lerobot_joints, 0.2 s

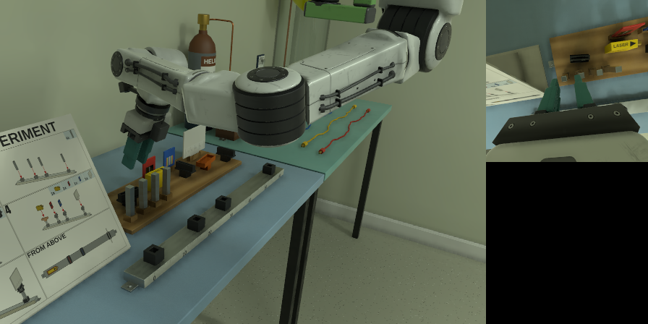R joints -76 77 91 98 -69 -73 157, 822 194 162, 34 0 -94, 0 -100 0, 30. Torso joints 469. Base. Camera 209 901 541, 41 -83 -37, -88 -47 8
{"j1.pos": -76.5, "j2.pos": 76.6, "j3.pos": 90.9, "j4.pos": 98.4, "j5.pos": -69.0, "j6.pos": -72.7, "j7.pos": 156.9, "grip.pos": 32, "t1.pos": 469.1, "forward.pos": 0.0, "left.pos": 0.0, "turn_left.pos": 0.0}

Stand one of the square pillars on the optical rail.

{"j1.pos": -76.6, "j2.pos": 75.6, "j3.pos": 91.6, "j4.pos": 97.3, "j5.pos": -68.2, "j6.pos": -71.7, "j7.pos": 157.8, "grip.pos": 32, "t1.pos": 469.0, "forward.pos": 0.1, "left.pos": -0.1, "turn_left.pos": 0.0}
